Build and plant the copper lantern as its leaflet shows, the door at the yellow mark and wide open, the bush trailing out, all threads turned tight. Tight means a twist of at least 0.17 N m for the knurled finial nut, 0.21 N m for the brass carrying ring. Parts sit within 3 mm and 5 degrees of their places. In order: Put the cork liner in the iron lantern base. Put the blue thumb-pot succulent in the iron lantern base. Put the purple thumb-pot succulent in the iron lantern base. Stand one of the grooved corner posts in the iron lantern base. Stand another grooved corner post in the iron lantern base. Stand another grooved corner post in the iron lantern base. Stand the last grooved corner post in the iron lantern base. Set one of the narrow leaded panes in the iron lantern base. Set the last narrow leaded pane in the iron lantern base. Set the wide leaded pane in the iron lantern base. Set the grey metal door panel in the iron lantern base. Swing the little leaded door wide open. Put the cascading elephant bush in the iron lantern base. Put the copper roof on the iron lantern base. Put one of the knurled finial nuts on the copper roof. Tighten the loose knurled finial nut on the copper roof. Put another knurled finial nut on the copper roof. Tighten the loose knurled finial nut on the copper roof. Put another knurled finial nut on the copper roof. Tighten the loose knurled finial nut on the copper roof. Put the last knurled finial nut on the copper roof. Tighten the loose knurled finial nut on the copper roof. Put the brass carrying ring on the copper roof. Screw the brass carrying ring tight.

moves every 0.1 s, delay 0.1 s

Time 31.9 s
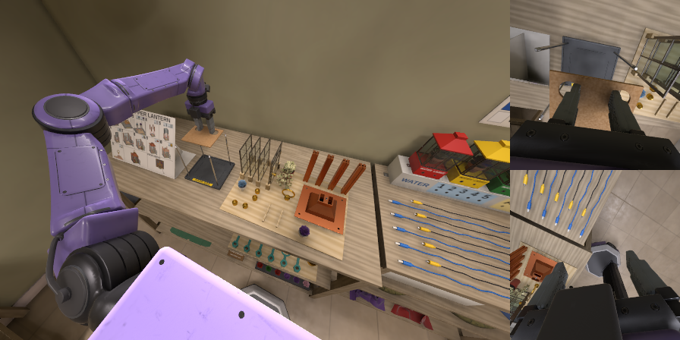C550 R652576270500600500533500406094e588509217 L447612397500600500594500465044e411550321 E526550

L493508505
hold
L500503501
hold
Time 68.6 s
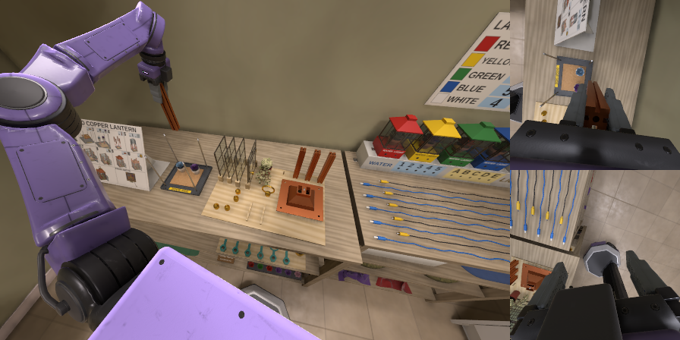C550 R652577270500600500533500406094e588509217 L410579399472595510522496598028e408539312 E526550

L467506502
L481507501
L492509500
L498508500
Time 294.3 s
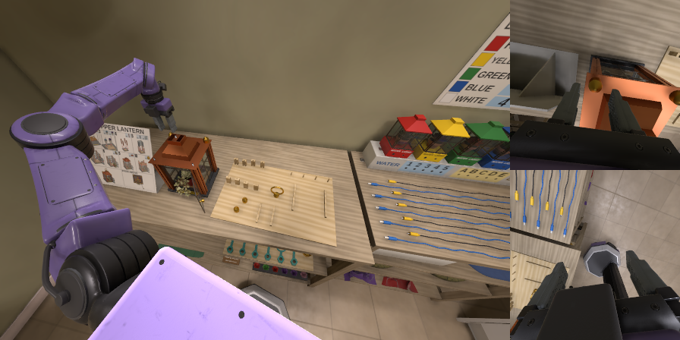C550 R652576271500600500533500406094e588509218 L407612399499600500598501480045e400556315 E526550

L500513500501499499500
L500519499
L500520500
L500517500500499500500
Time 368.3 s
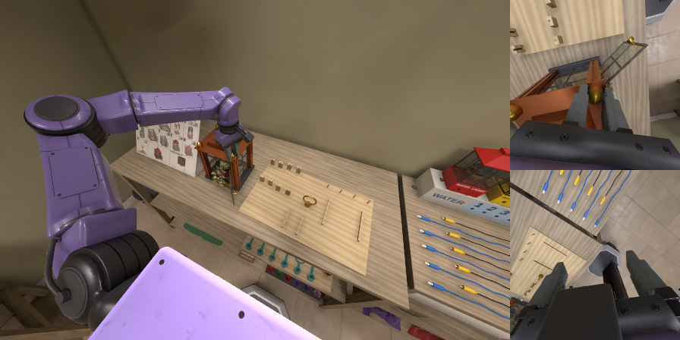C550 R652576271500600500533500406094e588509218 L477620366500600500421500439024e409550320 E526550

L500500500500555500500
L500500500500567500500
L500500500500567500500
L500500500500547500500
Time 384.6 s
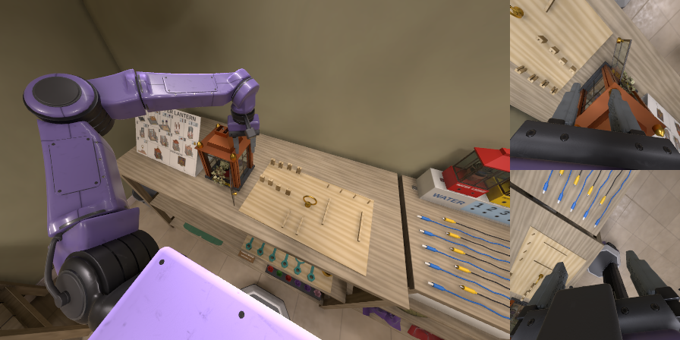C550 R652576271501600500533500406094e588509218 L493606360500600500401500488045e420541321 E526550

L565529479500473499500
L561538481500471499500
L559543482500470499500
L557547483500470499500
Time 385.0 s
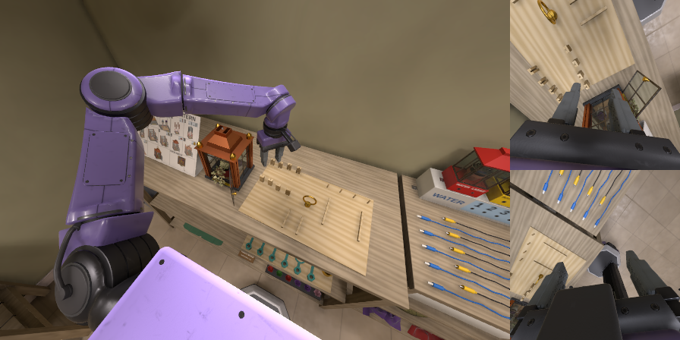C550 R652576271501600500533500406094e588509218 L516615353499600500409499458045e438542326 E526550

L556549484501470499500
L555551485501472499500
L554550486501474498500
L551546487501479498500
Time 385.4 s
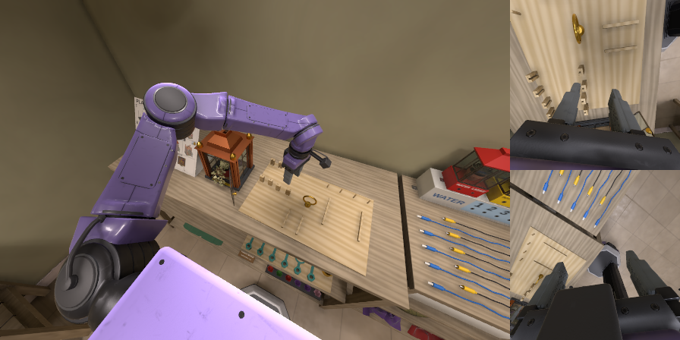C550 R652576271501600500533500406094e588509218 L536631347499600500431499428045e459551329 E526550

L546540489501483499500
L538532491501489499500
L529524494500493499500
L518517497500496499500
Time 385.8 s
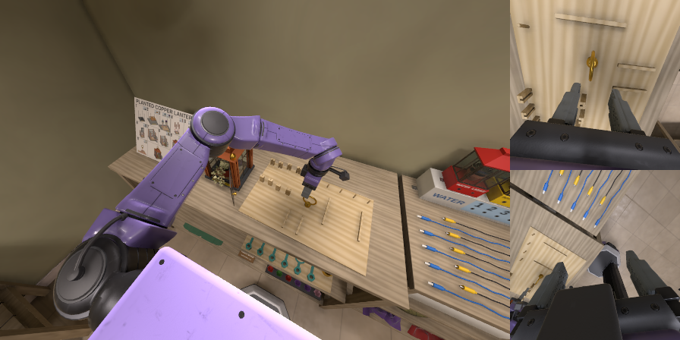C550 R652576271501600500533500406094e588509218 L553646342499600500448500414045e476562327 E526550

L509511499
L503506500
hold
hold
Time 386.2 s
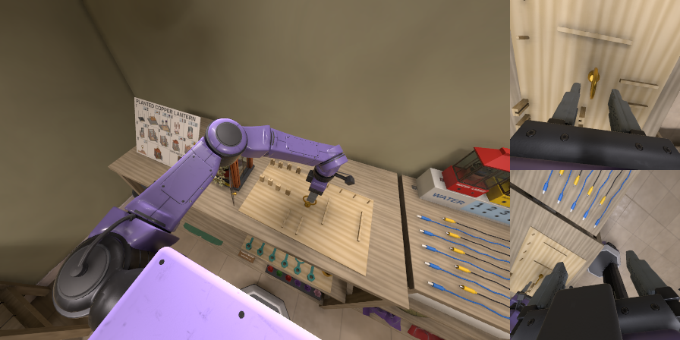C550 R652576271500600500533500406094e588509218 L558651341500600500452500413045e481566325 E526550

hold
L500507501
L500516501
L499529501
L499538501
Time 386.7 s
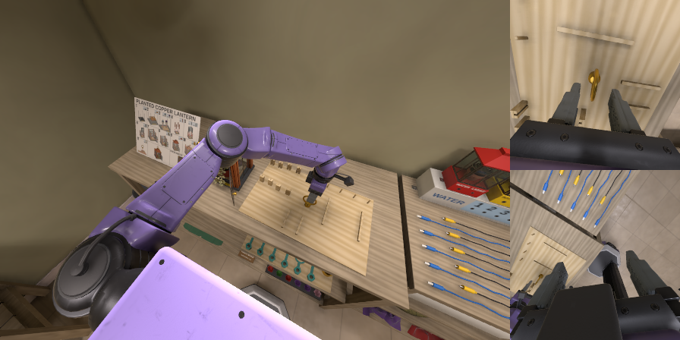C550 R652576271500600500533500406094e588509218 L558653342500600500451500413045e481568325 E526550

L499539501
L500534501
L500524501501500499500
L500516501
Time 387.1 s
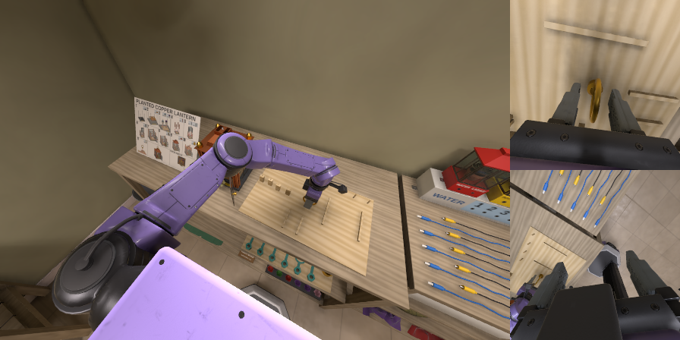C550 R652576271500600500533500406094e588509218 L558666342500600500451500413045e484576324 E526550

hold
L499503500
hold
hold
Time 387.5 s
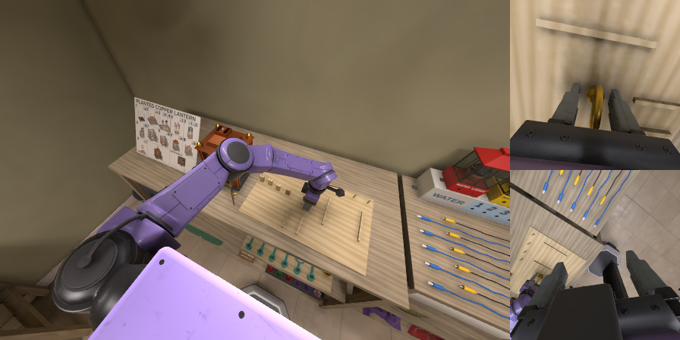C550 R652576271500600500533500406094e588509218 L558671342500600501451501413045e484579324 E526550

hold
L500500500500500500460
L500500500500500500460
L500500500500500500475
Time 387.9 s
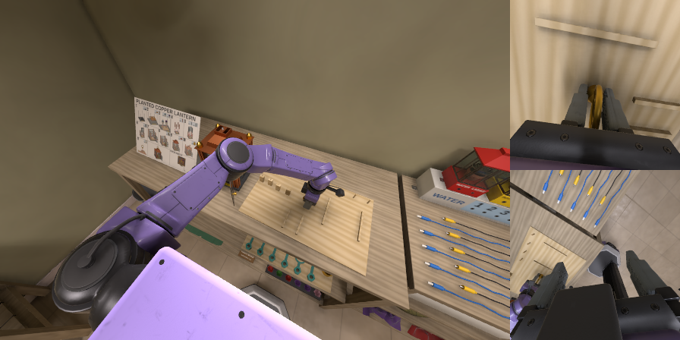C550 R652576271500600500533500406094e588509218 L557671342500600501451501413025e484579324 E526550

hold
L500499500
L500493500
L500487500
L499484501
L496484502500498500500
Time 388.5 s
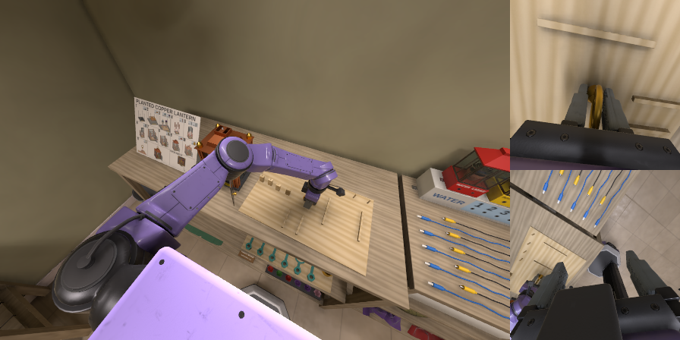C550 R652576271500600500533500406094e588509218 L557669342500600501451501413025e484577324 E526550

L487481507500493500500
L476475513500487500500
L464467521500477500500
L456460525499467500500
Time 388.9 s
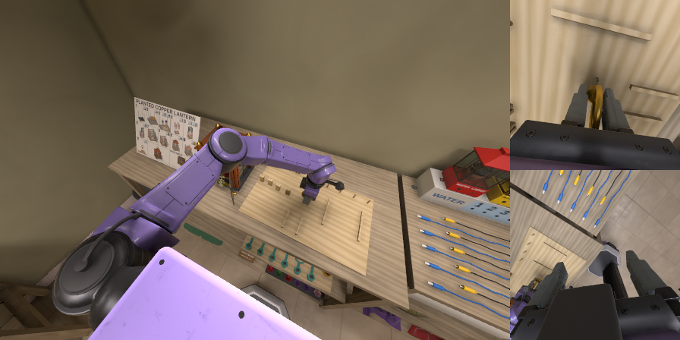C550 R652576271500600500533500406094e588509218 L553662344500600501458501409025e478572327 E526550

L452455527499457500500
L451453526499450500500
L453454525499446500500
L456456523499445500500
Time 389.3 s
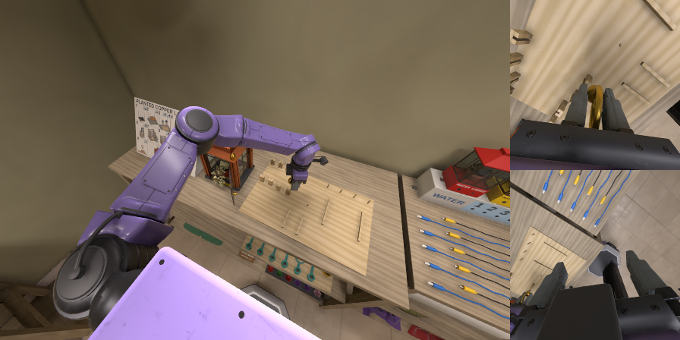C550 R652576271500600500533500406094e588509218 L538647353501600501504501400025e462561331 E526550

L458457522499444501500
L460458522499444501500
L461459521499444501500
L461460521499444500500
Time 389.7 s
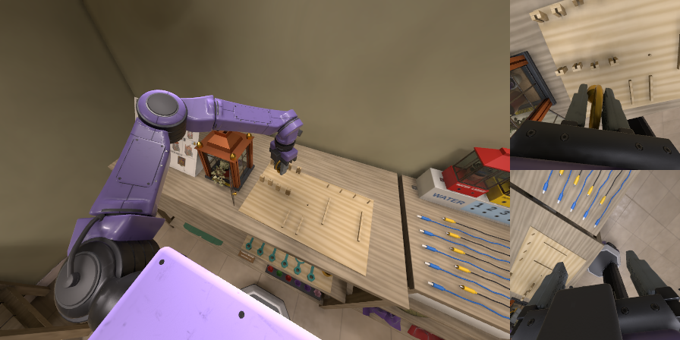C550 R652576271500600500533500406094e588509218 L522632362501600500566500425025e447553331 E526550

L461461520500444500500
L461461520500444500500
L459461521500444501500
L457461522499444501500
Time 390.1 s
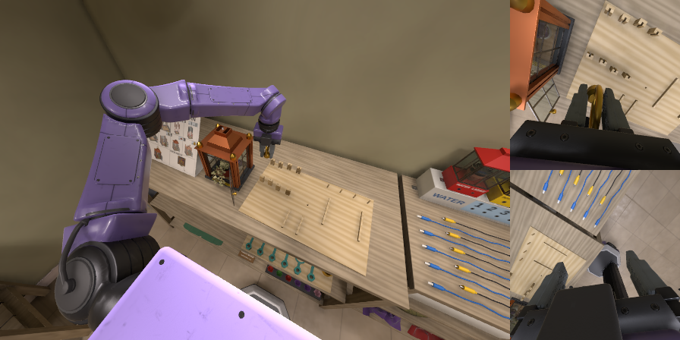C550 R652576271500600500533500406094e588509218 L509618369501600501599499485025e436547328 E526550

L453461524499444500500
L449462526499445500500
L444467529500448500500
L442473530500453501500
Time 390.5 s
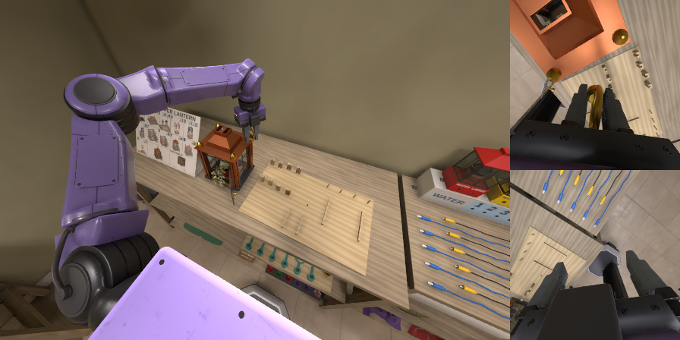C550 R652576271500600500533500406094e588509218 L493604377501600500586499551025e426543324 E526550

L445483528499462501500
L452491525499472501500
L463497519500482501500
L475501514500489501500
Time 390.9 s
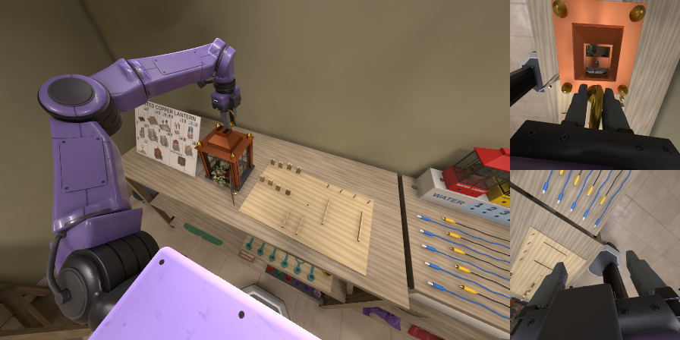C550 R652576271500600500533500406094e588509218 L473597387501600500552500586025e420543322 E526550

L486505507
L494508503
hold
L500503500
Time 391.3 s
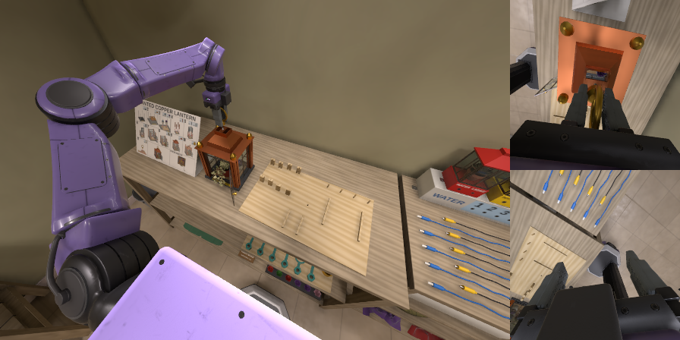C550 R652576271500600500533500406094e588509218 L467598390500600500543500590025e418544322 E526550

hold
hold
hold
L500501500
L500503500
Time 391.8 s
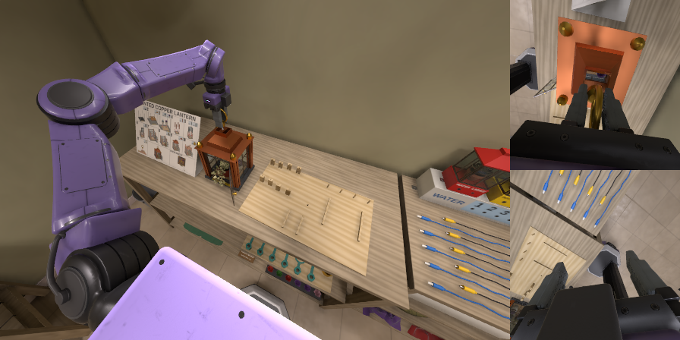C550 R652576271500600500533500406094e588509218 L467599390500600500543500590025e418544322 E526550

L500505500
L500506499
L500507499
L500507499
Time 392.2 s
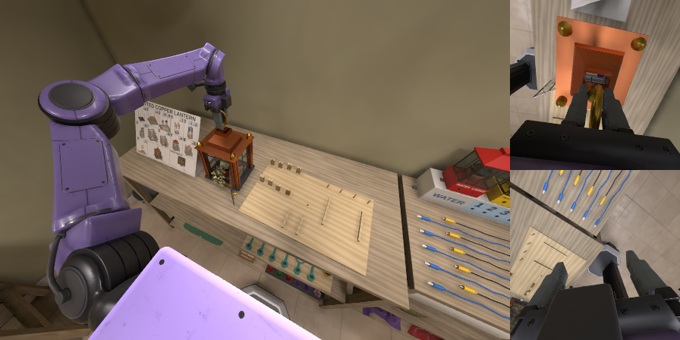C550 R652576271500600500533500406094e588509218 L467601390500600500543500590025e418545322 E526550

L500507500
L500506500
L500505500
hold
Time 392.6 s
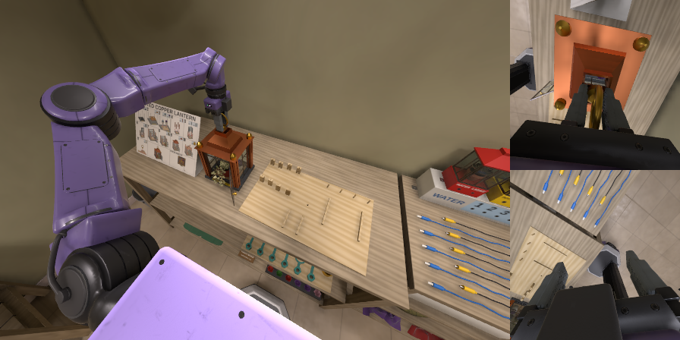C550 R652576271500600500533500406094e588509218 L467603390500600500543500590025e418546322 E526550

L500502499
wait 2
L500502499500522500500
L500502499500545500500
L500502499500562500500
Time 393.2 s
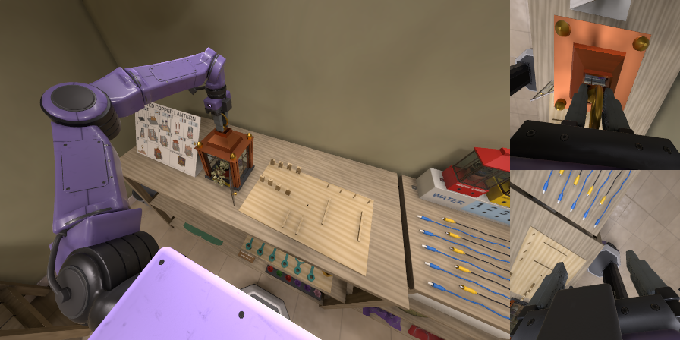C550 R652576271500600500533500406094e588509218 L467603391500600500548500588025e418546322 E526550

L500502499500566500500
L500502499500567500500
L500502500500567500500
L500502500500567500500
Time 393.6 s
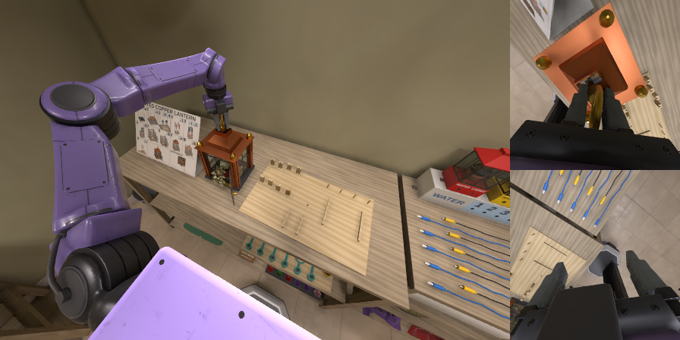C550 R652576271500600500533500406094e588509218 L467603390500600500596500529025e418546322 E526550

L500502500500567500500
L500502500500567500500
L500502500500567500500
L500502500500566500500
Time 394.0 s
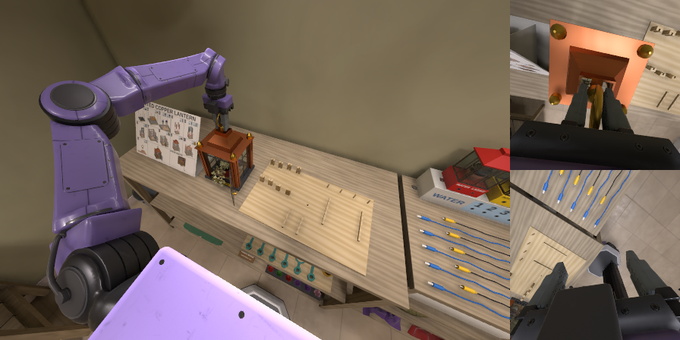C550 R652576271500600500533500406094e588509218 L466604391500600500586500450025e418545322 E526550

L500502500500566500500
L500502500500567500500
L500502500500567500500
L500502500500567500500
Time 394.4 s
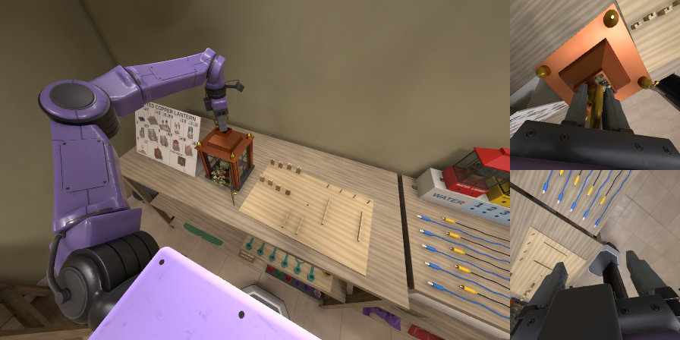C550 R652576271500600500533500406094e588509218 L466604391500600500523500403025e418545322 E526550

L500502500500567500500
L500502500500567500500
L500502500500567500500
L500502500500567500500
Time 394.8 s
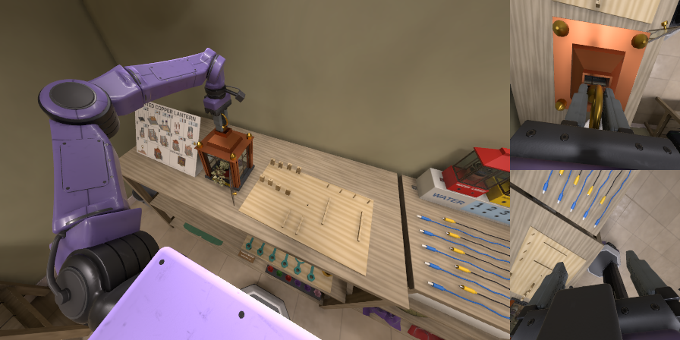C550 R652576271500600500533500406094e588509218 L466604391500600500445500417025e418545322 E526550

L500502500500563500500
L500502500500544500500
hold
L500502500500507500500
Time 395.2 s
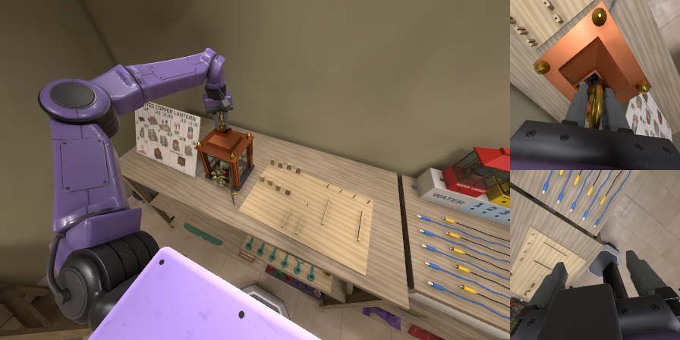C550 R652576271500600500533500406094e588509218 L466604391500600500403500476025e418544322 E526550

hold
hold
L500500500500500500500
hold
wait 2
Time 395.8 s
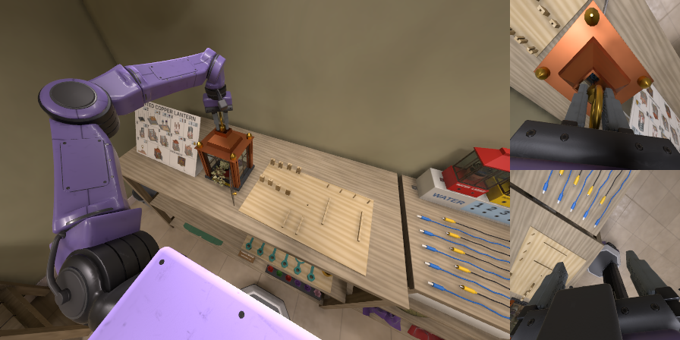C550 R652576271500600500533500406094e588509218 L466604391500600500402500481025e419544322 E526550

L500501500500477500540
L500501500500454500540
L500501499500437500540
L500501499500434500517
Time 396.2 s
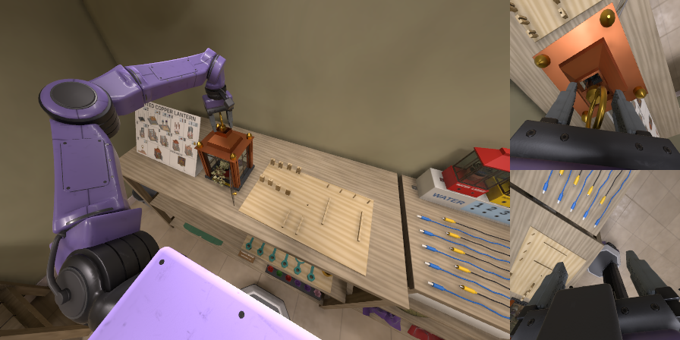C550 R652576271500600500533500406094e588509218 L466604391500600500413500450065e419544322 E526550

L500500499500433500500
L499500500500433500500
L499499500500433500500
L500499500500433500500
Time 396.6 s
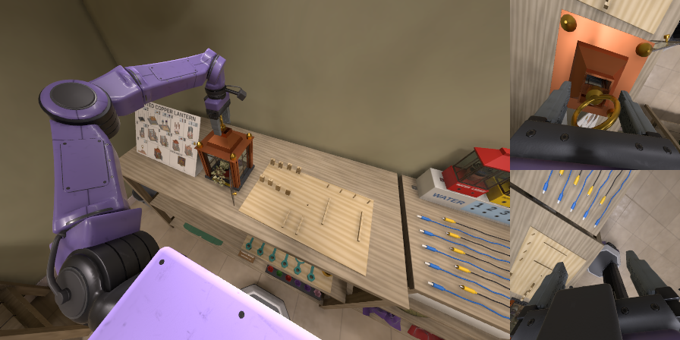C550 R652576271500600500533500406094e588509218 L466604391500600500478500402072e418545322 E526550

L500499499500433500500
L500500499500433500500
L500500499500433500500
L500500500500432500500
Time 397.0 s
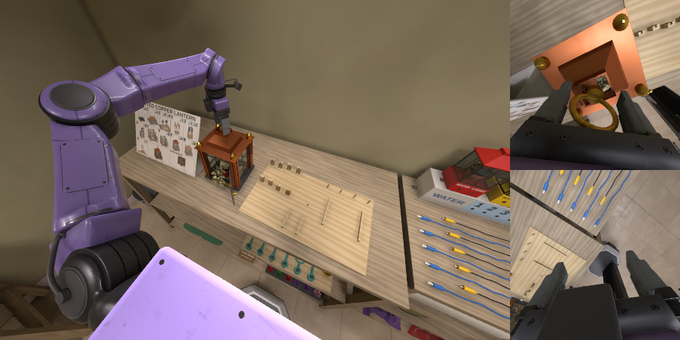C550 R652576271500600500533500406094e588509218 L466604390500600499557500418072e418545322 E526550

L501499500500432500500
L500500500500433500500
L500500500500433500500
L500500500500433500500
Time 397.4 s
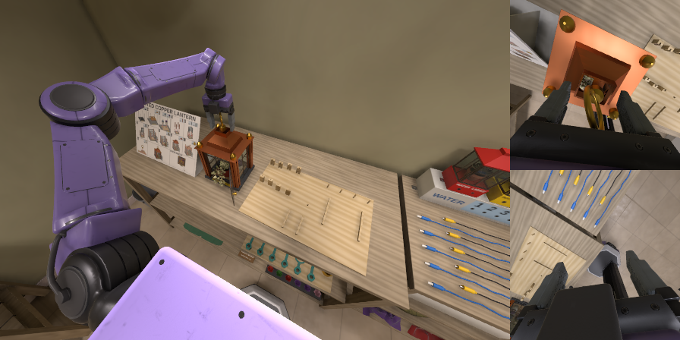C550 R652576271500600500533500406094e588509218 L466604390500600500599500487072e418546322 E526550

L501499500500433500500
L501499500500437500500
L500500500500456500500
L500500500500478500500
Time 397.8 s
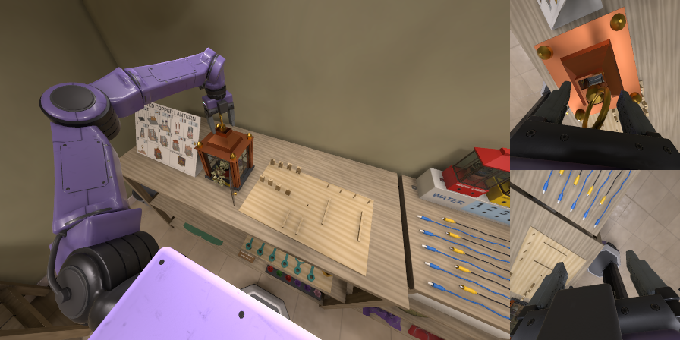C550 R652576271500600500533500406094e588509218 L467603390501600500578500562072e417546322 E526550

hold
hold
hold
L500500500500500500460
L500500500500500500460
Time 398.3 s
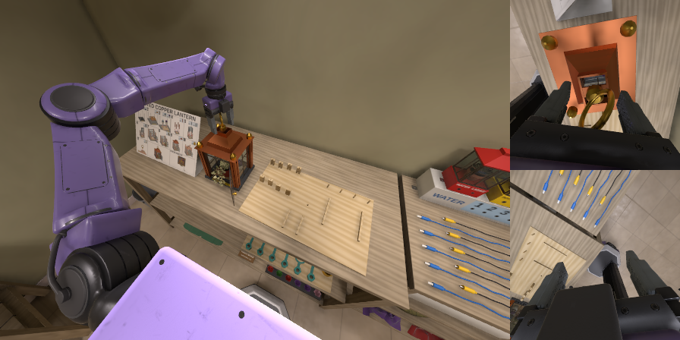C550 R652576271500600500533500406094e588509218 L467604390501600500571500571072e417546322 E526550

L500500500500500500460
L500500500500500500461
hold
L500500500
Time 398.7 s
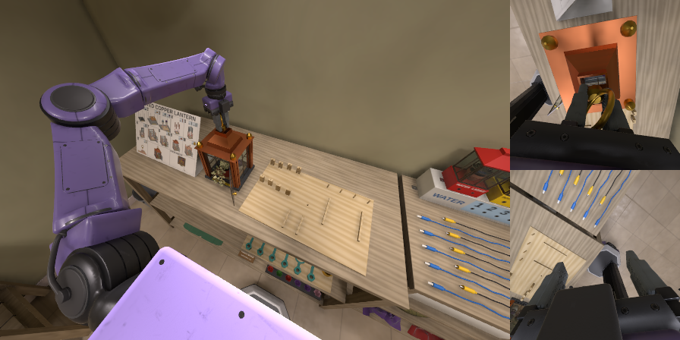C550 R652576271500600500533500406094e588509218 L467604390500600500571500571025e417546322 E526550

L500500500500513500500
L500500500500535500500
L500500500500555500500
L500500500500564500500
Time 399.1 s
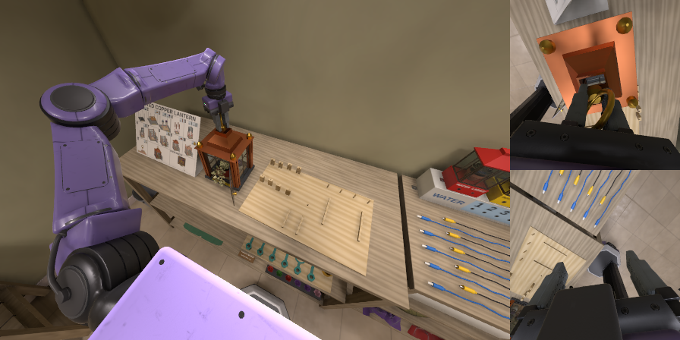C550 R652576271500600500533500406094e588509218 L467604390501600500581500559025e417546322 E526550

L500500500500567500500
L500500500501568500500
L500500500501560500500
L500500500501545500500
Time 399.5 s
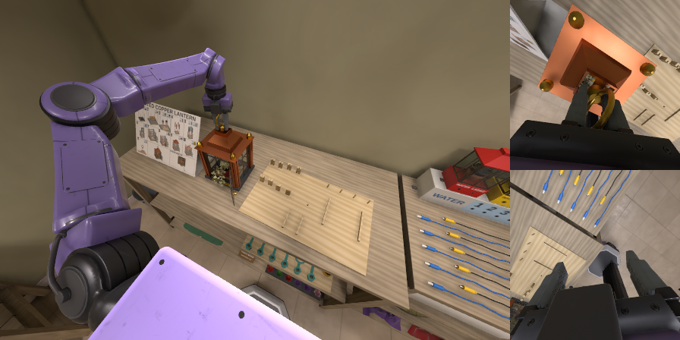C550 R652576271500600500533500406094e588509218 L466604390500600499598500482025e418546322 E526550

L500500500501531500500
L500500500501524500500
L500500500501522500500
L500500500500522500500
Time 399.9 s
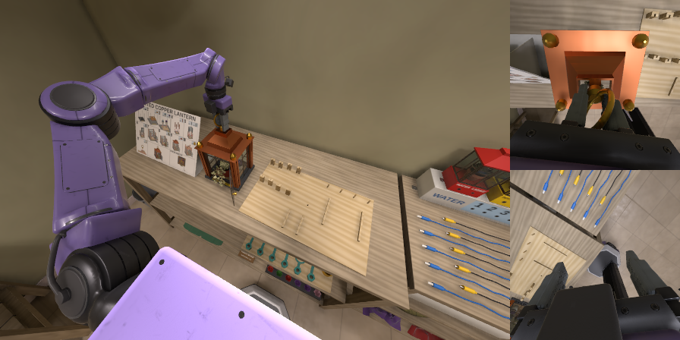C550 R652576271500600500533500406094e588509218 L466604390500600499579500439025e418545322 E526550

L500500500501531500500
L500500500501546500500
L500500500501559500500
L500500500500566500500
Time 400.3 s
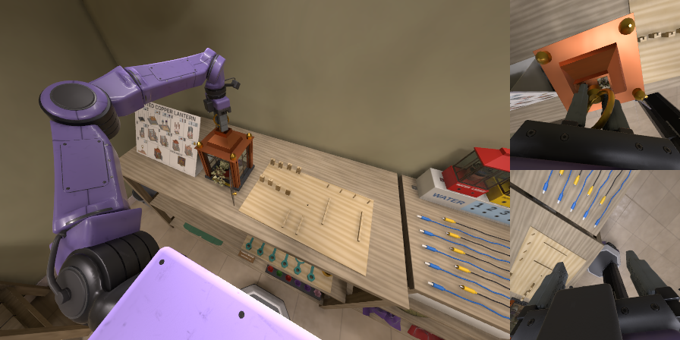C550 R652576271500600500533500406094e588509218 L466604390500600499551499414025e418545322 E526550

L500500500500567500500
L500500500500568500500
L500500500500559500500
L500500500500545500500
